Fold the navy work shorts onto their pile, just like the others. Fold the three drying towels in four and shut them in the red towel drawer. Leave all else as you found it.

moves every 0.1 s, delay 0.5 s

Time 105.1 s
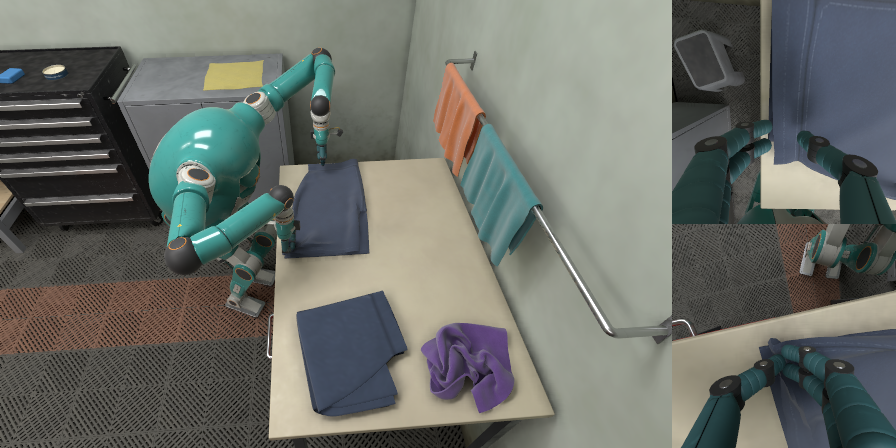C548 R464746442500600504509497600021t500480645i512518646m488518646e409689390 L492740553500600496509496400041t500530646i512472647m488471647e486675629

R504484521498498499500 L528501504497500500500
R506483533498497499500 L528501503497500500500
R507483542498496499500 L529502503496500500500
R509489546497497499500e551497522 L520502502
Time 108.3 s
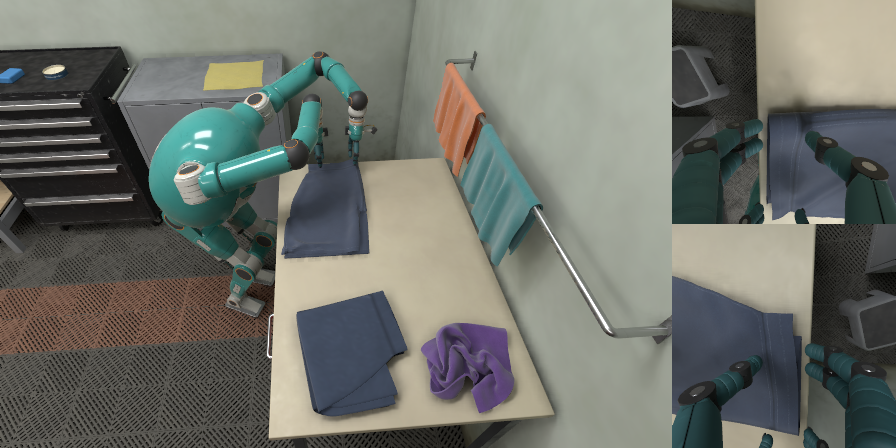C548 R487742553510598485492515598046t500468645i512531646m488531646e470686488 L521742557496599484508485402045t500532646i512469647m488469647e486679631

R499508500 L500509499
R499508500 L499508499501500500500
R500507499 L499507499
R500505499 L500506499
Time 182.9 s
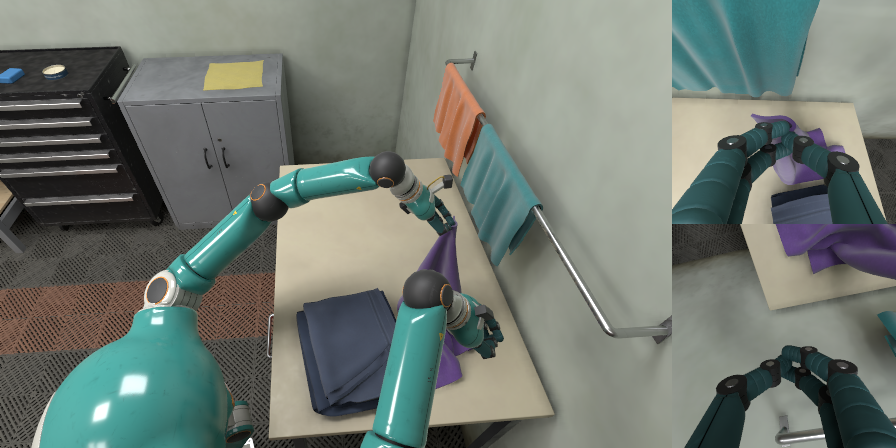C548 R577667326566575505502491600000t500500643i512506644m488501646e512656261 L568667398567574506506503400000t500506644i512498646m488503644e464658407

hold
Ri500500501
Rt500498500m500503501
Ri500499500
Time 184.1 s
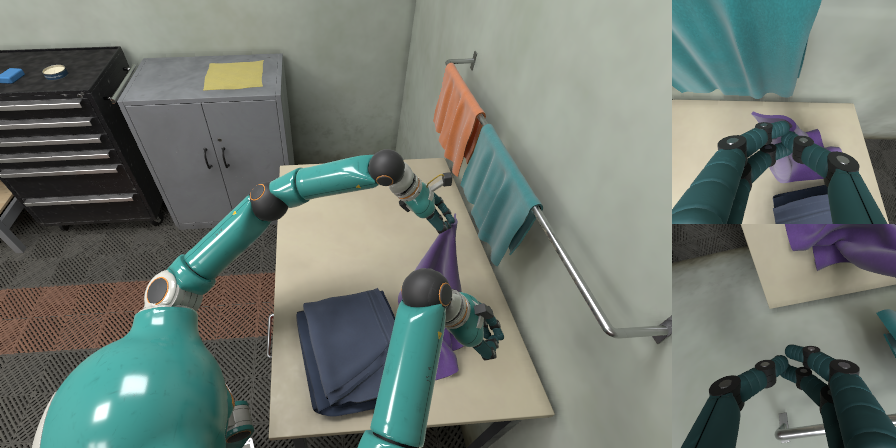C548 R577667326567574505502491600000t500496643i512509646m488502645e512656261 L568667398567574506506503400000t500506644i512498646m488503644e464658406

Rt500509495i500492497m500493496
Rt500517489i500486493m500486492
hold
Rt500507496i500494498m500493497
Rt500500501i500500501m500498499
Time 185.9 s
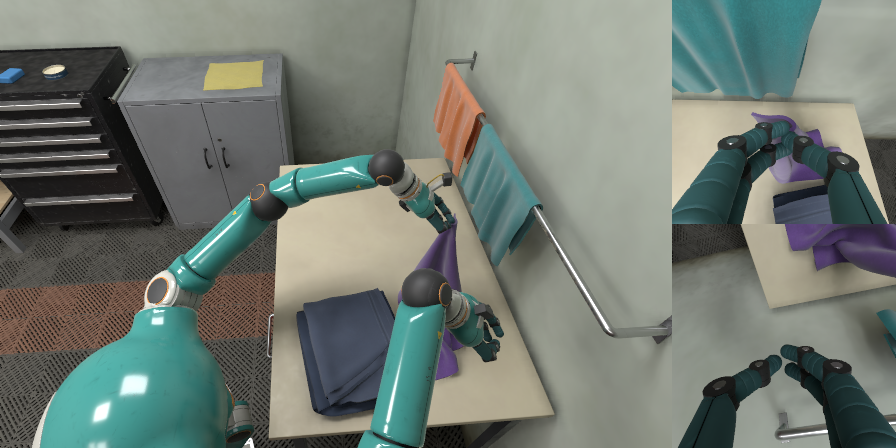C548 R577667326567574505502491600000t500489645i512504647m488507648e512656261 L568667398567574506506503400000t500506644i512498646m488503644e464658407

Rt500499501i500499500m500501501
Rt500494503i500504502m500504502
Rt500495502m500504502
hold
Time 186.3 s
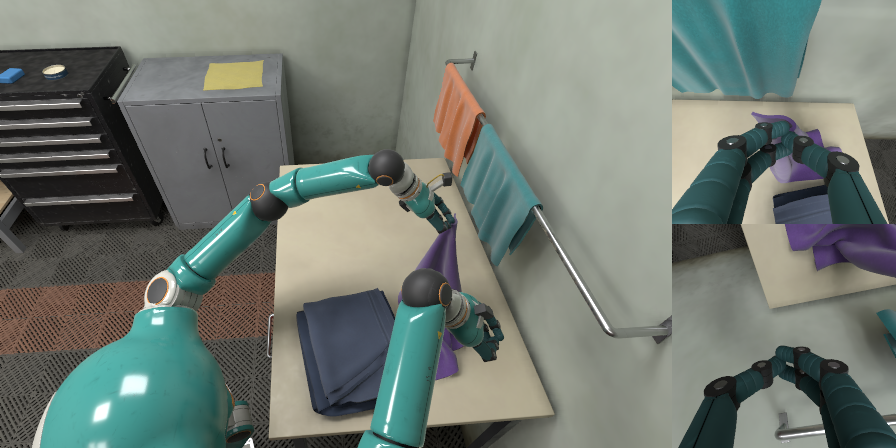C548 R577667326567574505502491600000t500494641i512499644m488499644e512656261 L568667398567574506506503400000t500506644i512498646m488503644e464658407

L500499500
R494501496501497499500t500494501i500508501m500507501 L500491500500499498500
R487502491501494498500t500482502i500521502m500521502 L500482499500499496500
R480503485501492496500t500474502i500533501m500530501 L499471498501498494500
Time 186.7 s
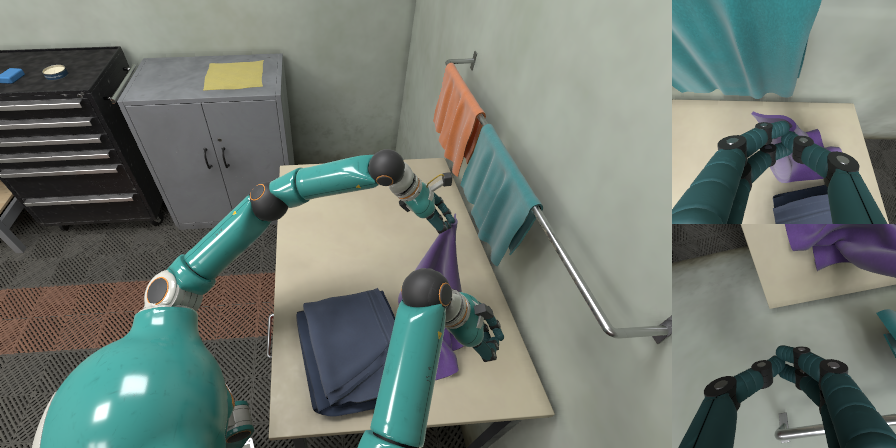C548 R577667326567574505502491600000t500491643i512501645m488502645e512656261 L568667398567574506506503400000t500506644i512498646m488503644e464658407

R475504483502489495500t500478500i500526500m500523500 L499463497502497492500
R474505482502488495500t500488500i500518499m500517499 L499461497502496491500
R474505481502488495500 L499461497501496491500
R475505483502488495500t500499500 L499463497501496491500
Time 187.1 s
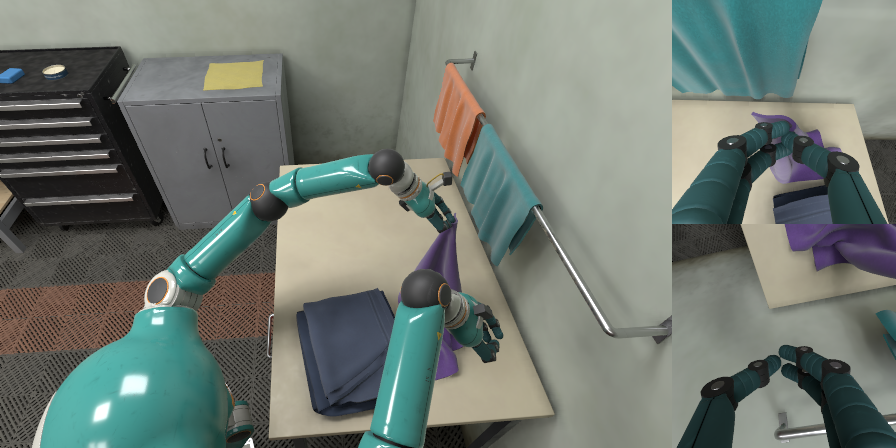C548 R574668324568573509498490599011t500482645i512510647m488511647e512656255 L568664398569573506507502400000t500506644i512498646m488503644e464657406

R476505483502488495500e489508460 L499464496501496490500
R478506484501488495500 L499465495502496490500
R478505484501487495500 L498466494502496491500
R479506485502487495500 L498468494501497491500
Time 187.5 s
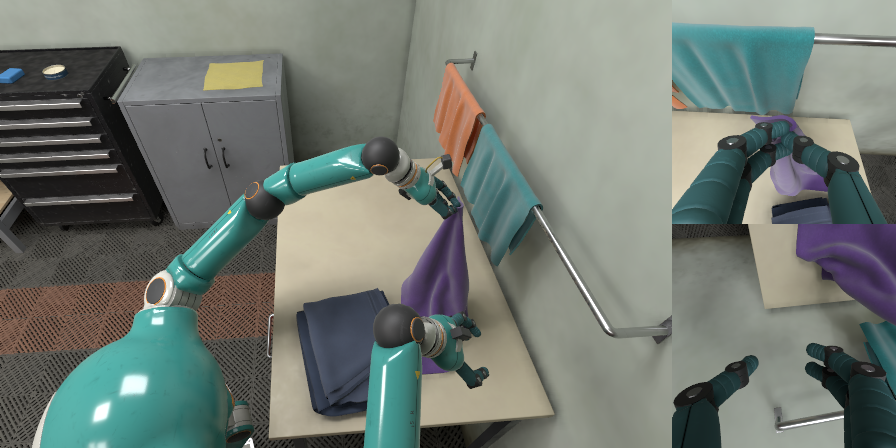C548 R565669318571568520483489598057t500462646i512536647m488535647e511660237 L568649397575565511511504401000t500506644i512498646m488503644e462651401

R480506485502488495500 L499469494501497491500
R480506487501488495500 L498470494502496492500
R481506487502487495500 L497471492502496492500
R483506487502487495500 L493472491501497492500
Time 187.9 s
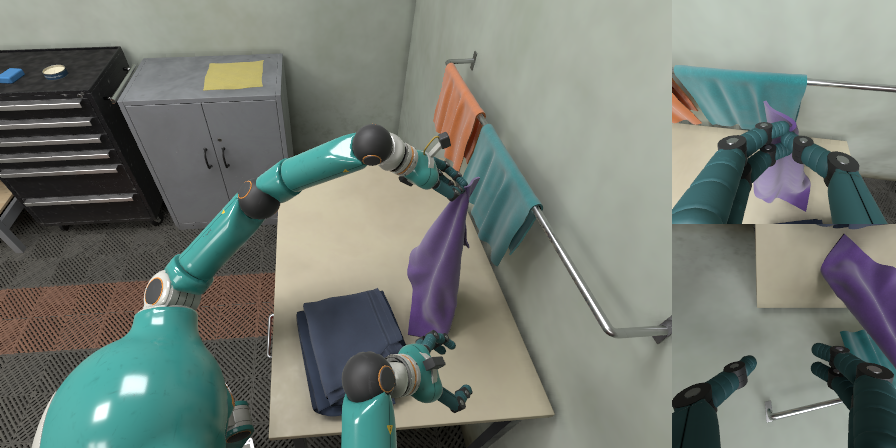C548 R555671311571561535465489593060t500461646i512538647m488538647e506664220 L568634395583553517518504402000t500505643i512497646m488503644e460646396

R484506487502487495500 L488473489501498493500
R484507489502487495500 L483473488501497493500e493494500
R484506489502487494500 L479475486501497494500e495497502
R486507489502487494500 L476476484501497494500e495498505
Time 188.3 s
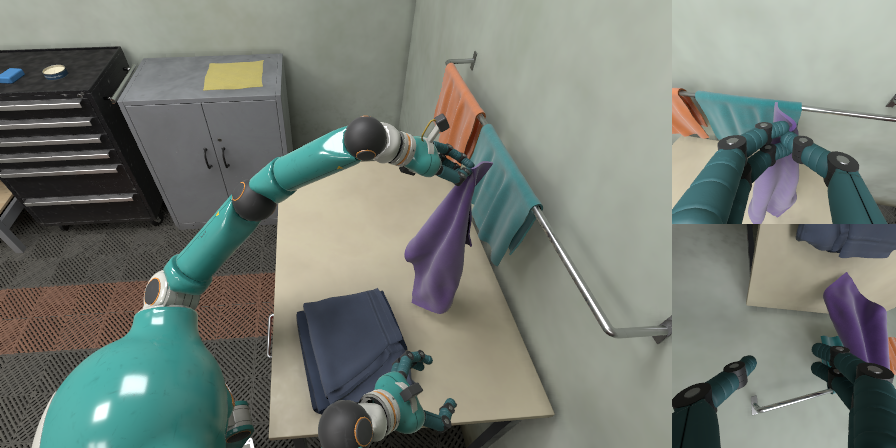C548 R546673306568554549447490584060t500461646i512538647m488538647e498670206 L567620393588543522523503403000t500505643i512497646m488503644e459642391

R487507490502487495500 L473476483501498494500e495497505
R488506491502487495500 L473479483501498494500e497498504
R490506492502489495500 L475483484501498495500e499500502
R493505494501491496500 L481487487500498496500e501501500
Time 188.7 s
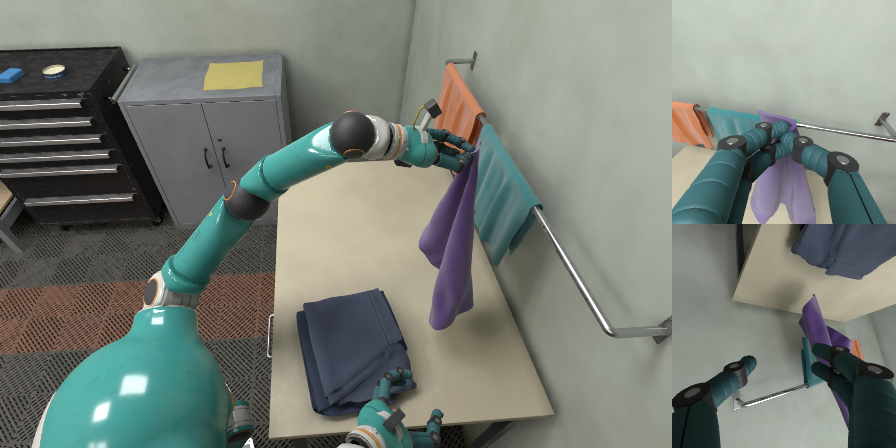C548 R538676300561546565430494571060t500461646i512538647m488538647e487675194 L561607387591532527528502404000t500505643i512497646m488503644e456640391

R495504496501494497500 L486491491500498497500e502501499
R497501498501497499500 L493496496e502501499
R499501500500499500500 L498499499
R500500500
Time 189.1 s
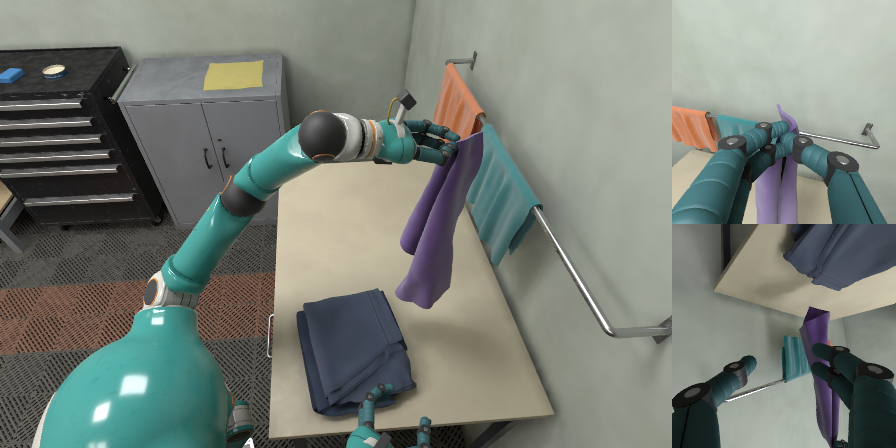C548 R533679297553540575419498558060t500461646i512538647m488538647e475679186 L551599381592524530530501405000t500505643i512497646m488503644e455639392

hold
hold
hold
hold
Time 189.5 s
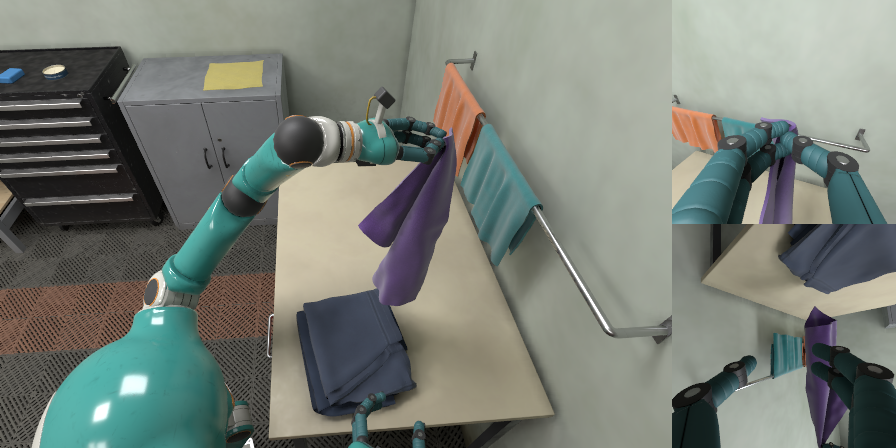C548 R531680295548537579415500552060t500461646i512538647m488538647e472680185 L545595377593521531532500405000t500505643i512497646m488503644e456640392

hold
hold
hold
hold
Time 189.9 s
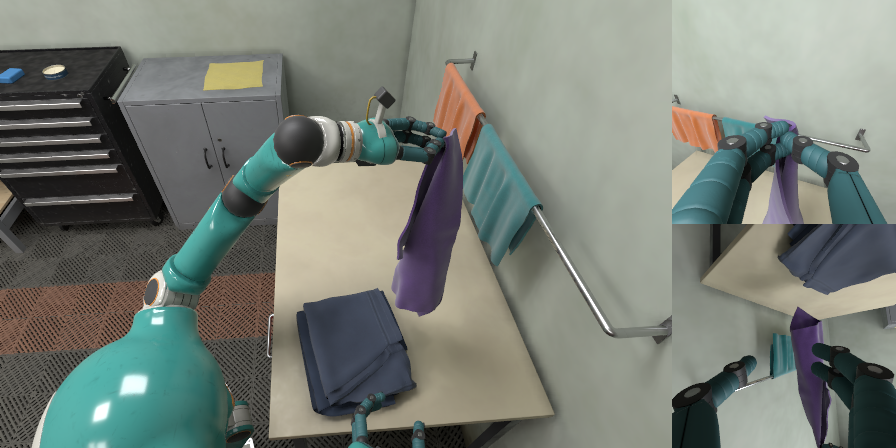C548 R531680295548538579415500552060t500461646i512538647m488538647e472680185 L546595377593521531532500405000t500505643i512497646m488503644e456639392

hold
hold
hold
hold
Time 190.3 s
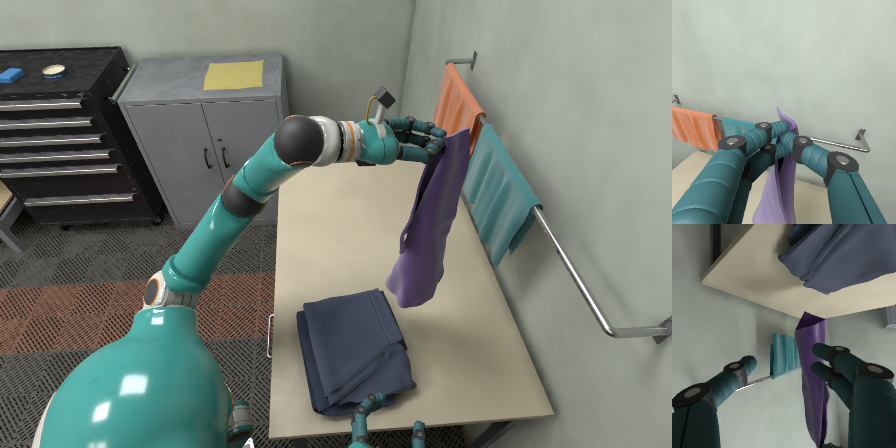C548 R531680295548538579415500552060t500461646i512538647m488538647e472680185 L546595377593521531532500405000t500505643i512497646m488503644e456639392

hold
hold
hold
hold
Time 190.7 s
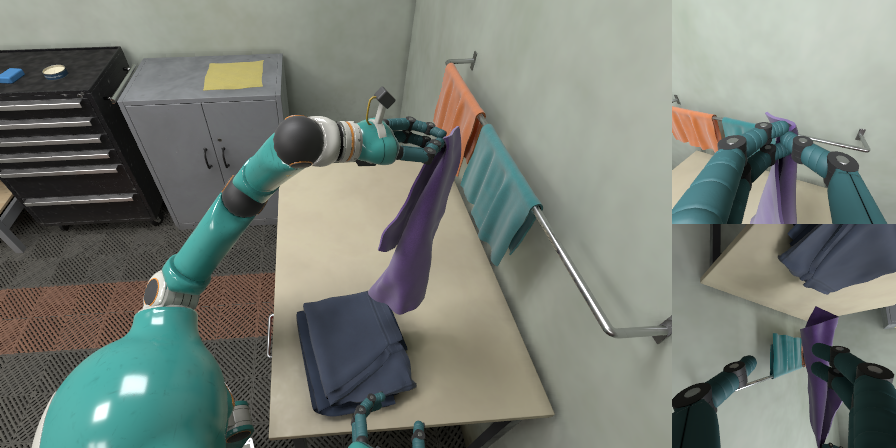C548 R531680295548538579415500552060t500461646i512538647m488538647e472680185 L546595377593521531532500405000t500505643i512497646m488503644e456639392

hold
hold
hold
hold
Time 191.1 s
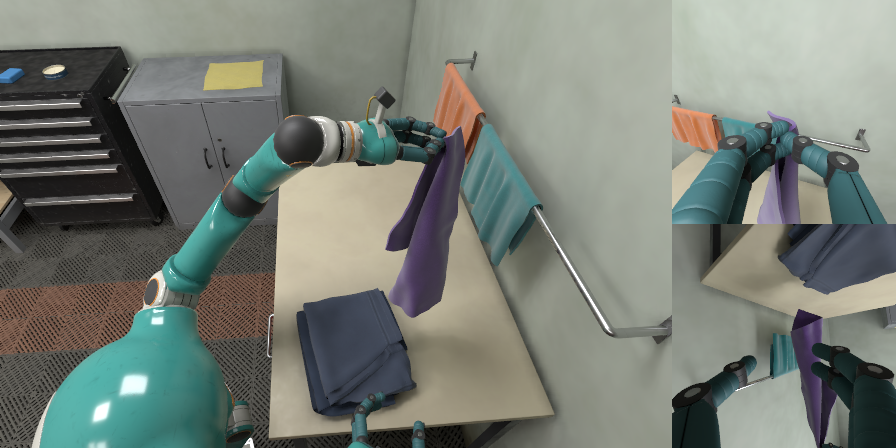C548 R531680295548538579415500552060t500461646i512538647m488538647e472680185 L546595377593521531532500405000t500505643i512497646m488503644e456639392

hold
hold
hold
hold
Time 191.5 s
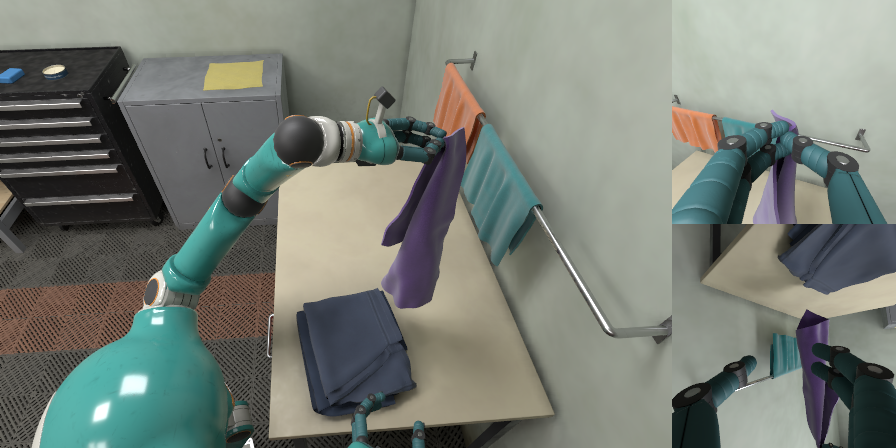C548 R531680295548538579415500552060t500461646i512538647m488538647e472680185 L546595377593521531532500405000t500505643i512497646m488503644e456639392

hold
hold
hold
hold
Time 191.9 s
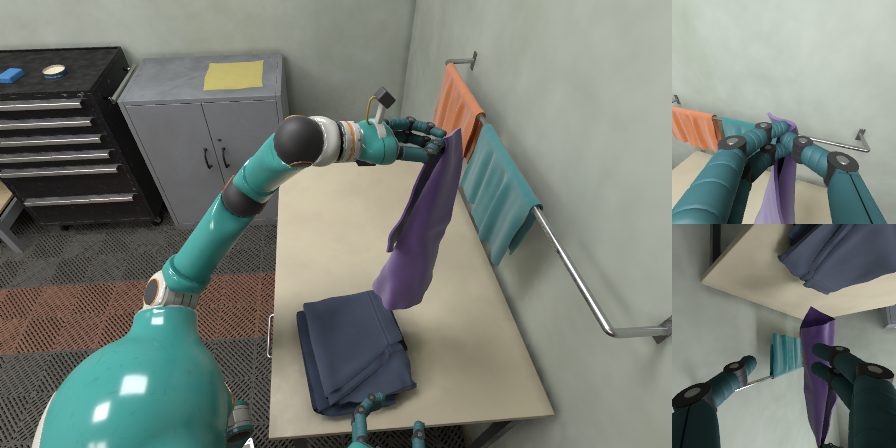C548 R531680295548538579415500552060t500461646i512538647m488538647e472680185 L546595377593521531532500405000t500505643i512497646m488503644e456639392

hold
hold
hold
hold
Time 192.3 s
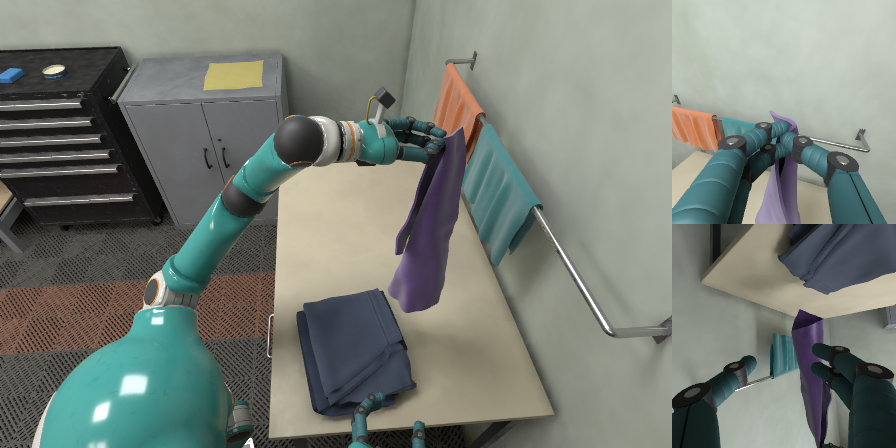C548 R531680295548538579415500552060t500461646i512538647m488538647e472680185 L546595377593521531532500405000t500505643i512497646m488503644e456639392

hold
hold
hold
hold
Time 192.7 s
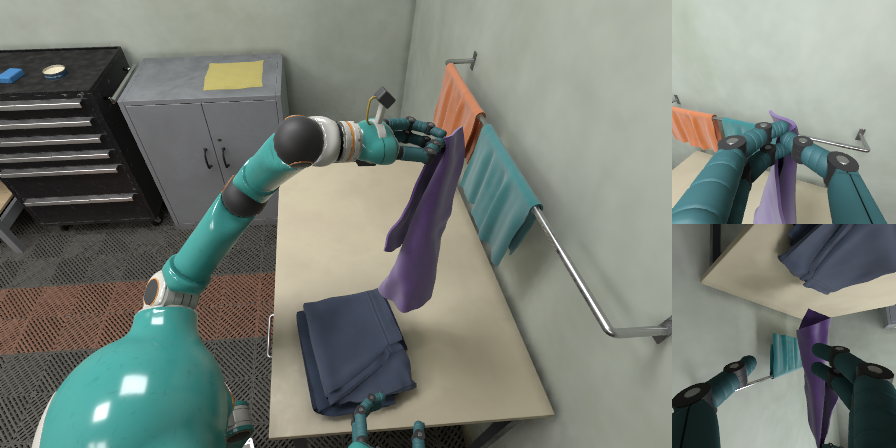C548 R531680295548538579415500552060t500461646i512538647m488538647e472680185 L546595377593521531532500405000t500505643i512497646m488503644e456639392

hold
hold
hold
hold
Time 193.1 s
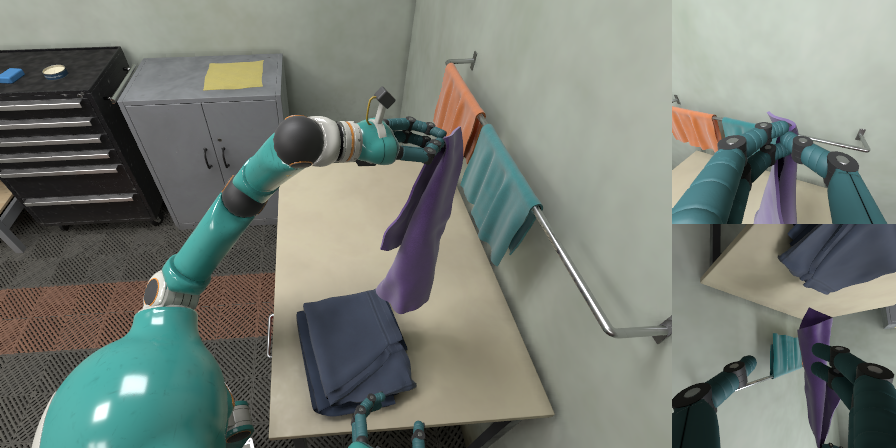C548 R531680295548538579415500552060t500461646i512538647m488538647e472680185 L546595377593521531532500405000t500505643i512497646m488503644e456639392

hold
hold
hold
hold
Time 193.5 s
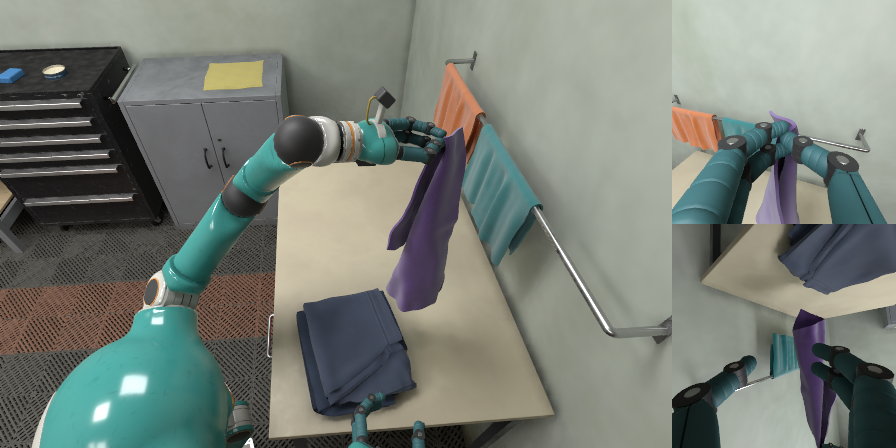C548 R531680295548538579415500552060t500461646i512538647m488538647e472680185 L546595377593521531532500405000t500505643i512497646m488503644e456639392

hold
hold
hold
hold
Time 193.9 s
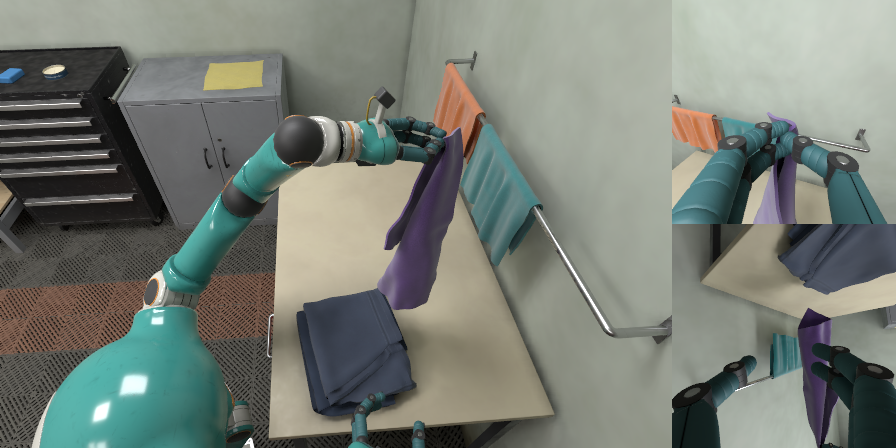C548 R531680295548538579415500552060t500461646i512538647m488538647e472680185 L546595377593521531532500405000t500505643i512497646m488503644e456639392

hold
hold
hold
hold
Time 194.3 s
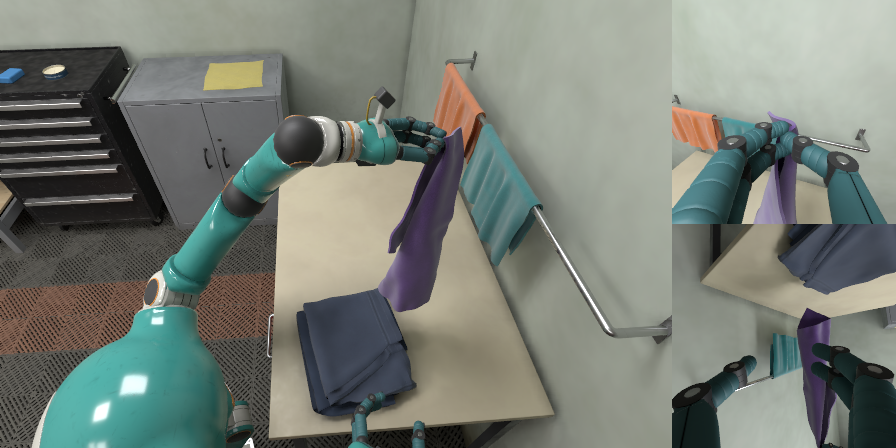C548 R531680295548538579415500552060t500461646i512538647m488538647e472680185 L546595377593521531532500405000t500505643i512497646m488503644e456639392

hold
hold
hold
hold
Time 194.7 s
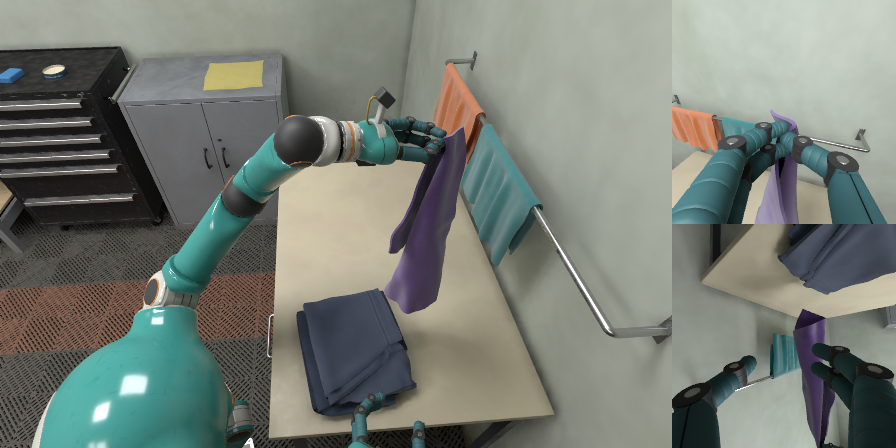C548 R531680295548538579415500552060t500461646i512538647m488538647e472680185 L546595377593521531532500405000t500505643i512497646m488503644e456639392

hold
hold
hold
hold
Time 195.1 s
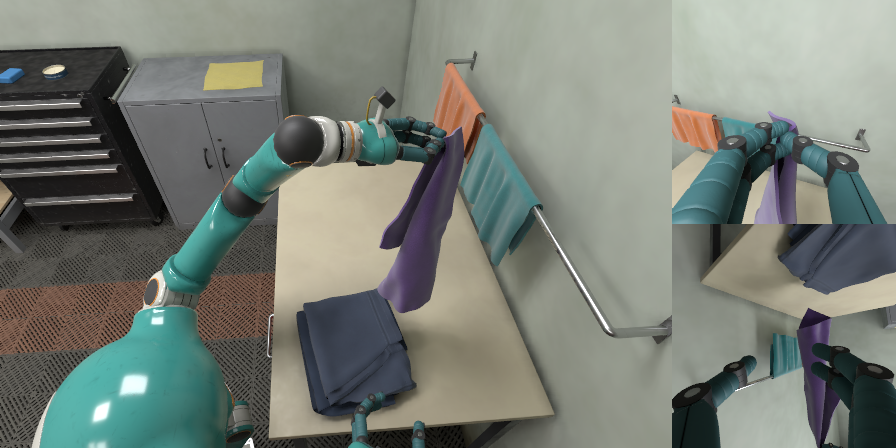C548 R531680295548538579415500552060t500461646i512538647m488538647e472680185 L546595377593521531532500405000t500505643i512497646m488503644e456639392

hold
hold
hold
hold
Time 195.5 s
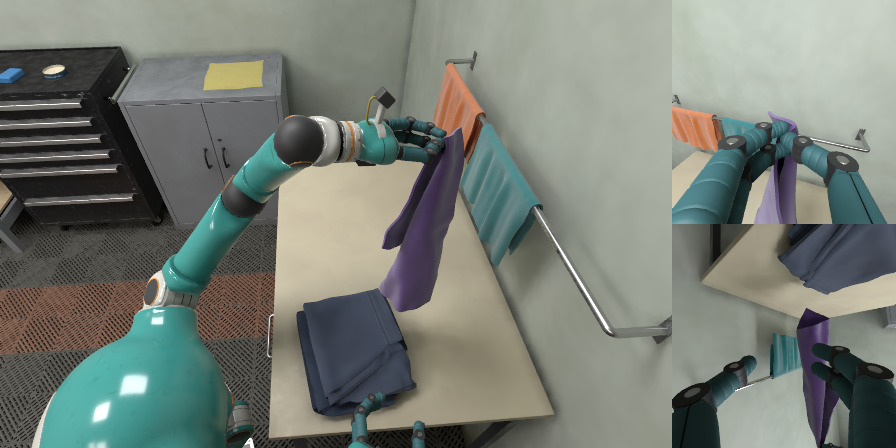C548 R531680295548538579415500552060t500461646i512538647m488538647e472680185 L546595377593521531532500405000t500505643i512497646m488503644e456639392

hold
hold
hold
hold
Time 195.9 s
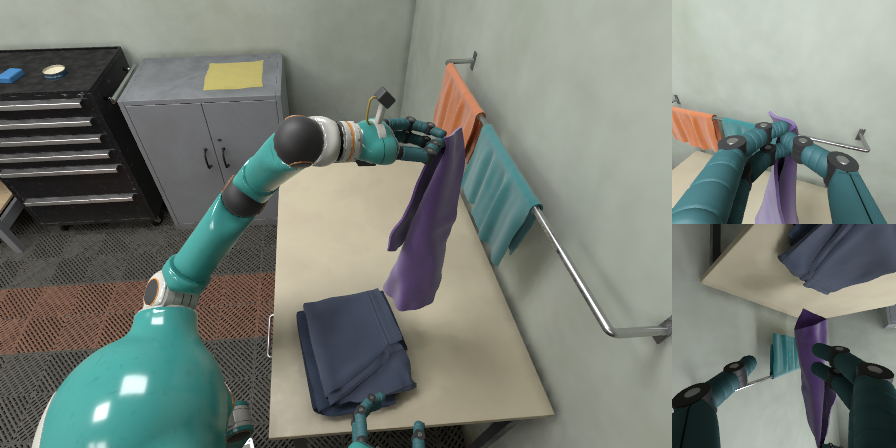C548 R531680295548538579415500552060t500461646i512538647m488538647e472680185 L546595377593521531532500405000t500505643i512497646m488503644e456639392

hold
hold
hold
hold
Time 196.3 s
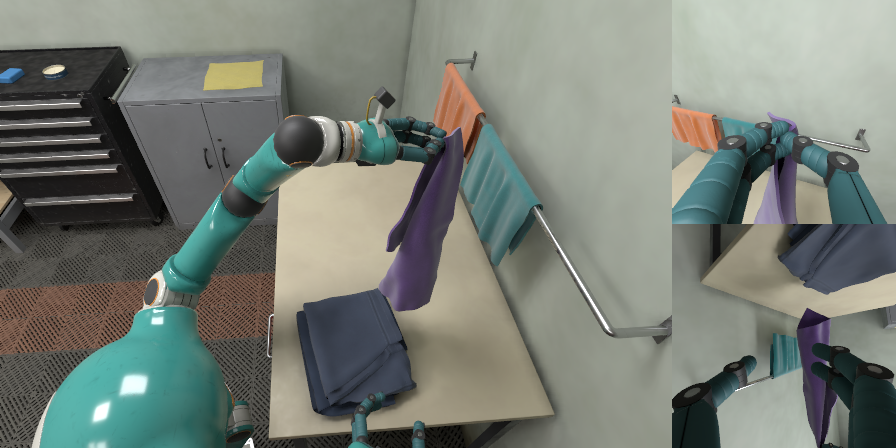C548 R531680295548538579415500552060t500461646i512538647m488538647e472680185 L546595377593521531532500405000t500505643i512497646m488503644e456639392

hold
hold
hold
hold
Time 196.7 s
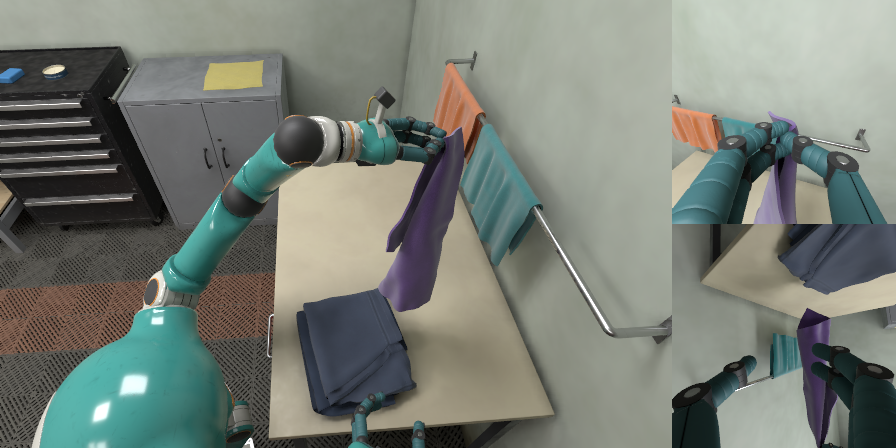C548 R531680295548538579415500552060t500461646i512538647m488538647e472680185 L546595377593521531532500405000t500505643i512497646m488503644e456639392

hold
hold
hold
hold
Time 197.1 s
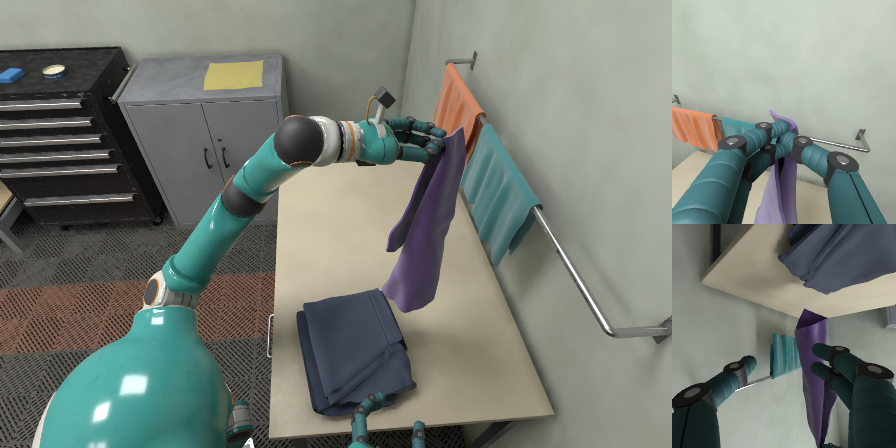C548 R531680295548538579415500552060t500461646i512538647m488538647e472680185 L546595377593521531532500405000t500505643i512497646m488503644e456639392

hold
hold
hold
hold
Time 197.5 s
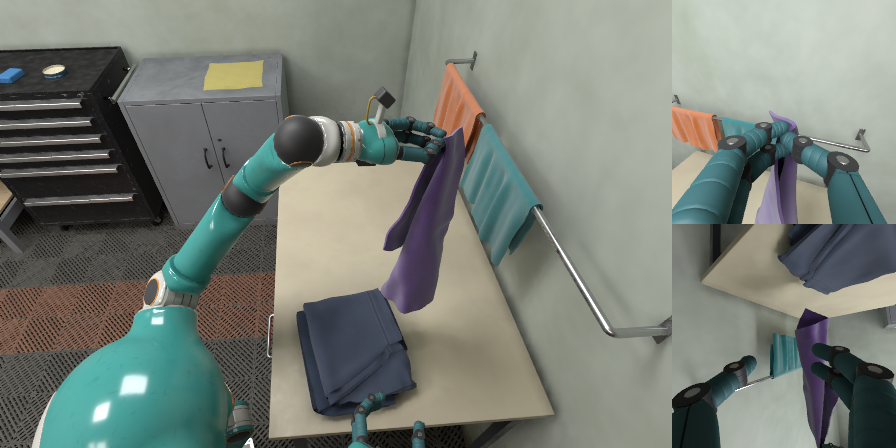C548 R531680295548538579415500552060t500461646i512538647m488538647e472680185 L546595377593521531532500405000t500505643i512497646m488503644e456639392

hold
hold
hold
hold
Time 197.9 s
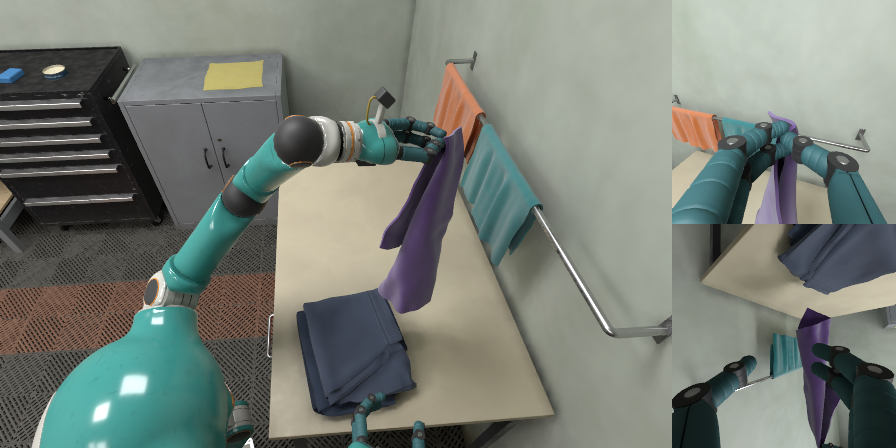C548 R531680295548538579415500552060t500461646i512538647m488538647e472680185 L546595377593521531532500405000t500505643i512497646m488503644e456639392

hold
hold
hold
hold
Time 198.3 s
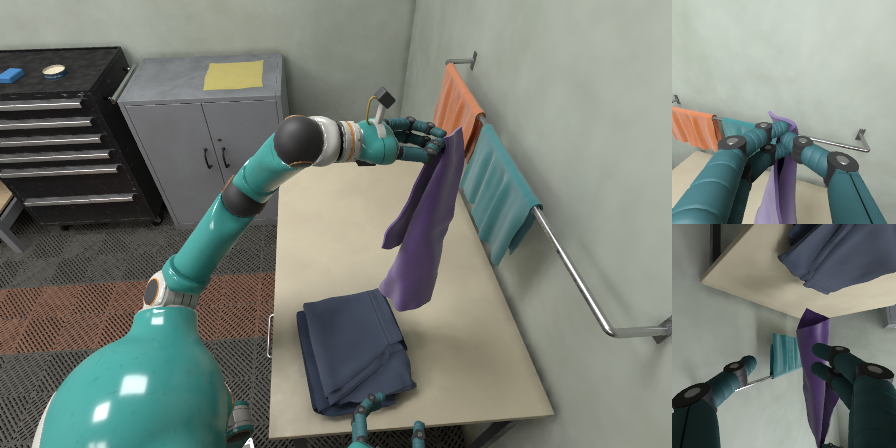C548 R531680295548538579415500552060t500461646i512538647m488538647e472680185 L546595377593521531532500405000t500505643i512497646m488503644e456639392

hold
hold
hold
hold
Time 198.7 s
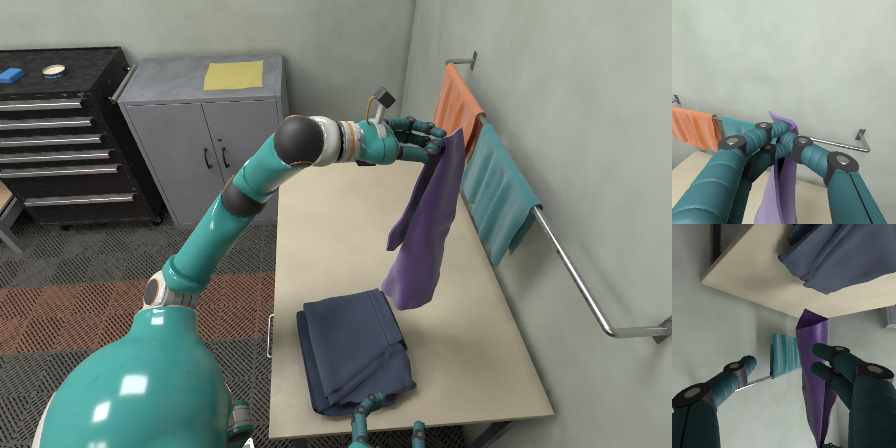C548 R531680295548538579415500552060t500461646i512538647m488538647e472680185 L546595377593521531532500405000t500505643i512497646m488503644e456639392

hold
hold
hold
hold
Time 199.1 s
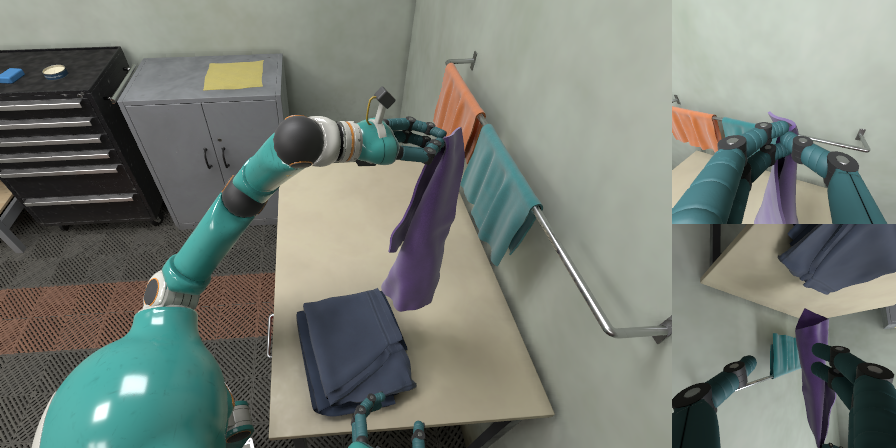C548 R531680295548538579415500552060t500461646i512538647m488538647e472680185 L546595377593521531532500405000t500505643i512497646m488503644e456639392

hold
hold
hold
hold
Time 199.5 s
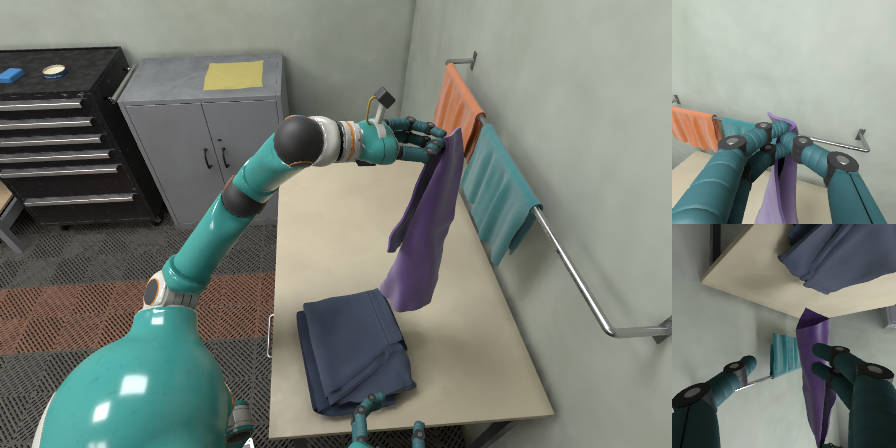C548 R531680295548538579415500552060t500461646i512538647m488538647e472680185 L546595377593521531532500405000t500505643i512497646m488503644e456639392

hold
hold
hold
hold
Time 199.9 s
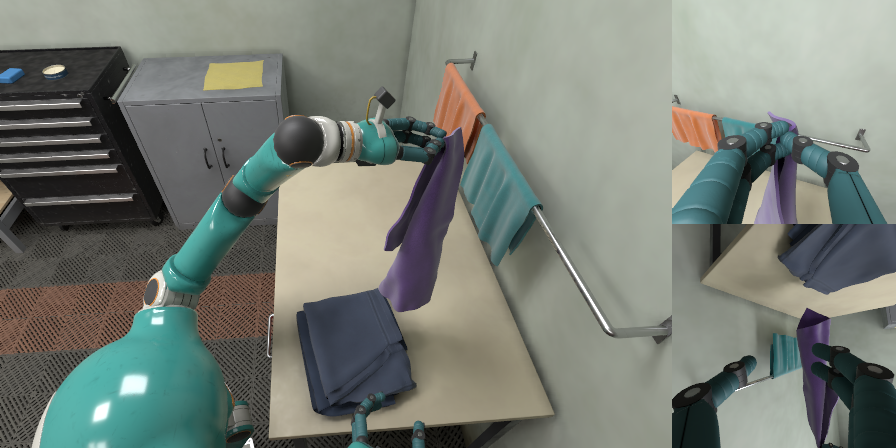C548 R531680295548538579415500552060t500461646i512538647m488538647e472680185 L546595377593521531532500405000t500505643i512497646m488503644e456639392

hold
hold
hold
hold
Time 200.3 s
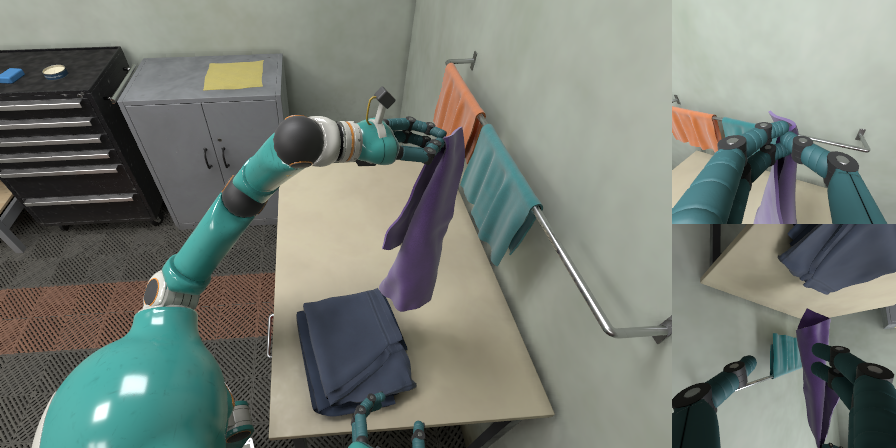C548 R531680295548538579415500552060t500461646i512538647m488538647e472680185 L546595377593521531532500405000t500505643i512497646m488503644e456639392

hold
hold
hold
hold
R495495507501502499500t500503500i500497500m500497500
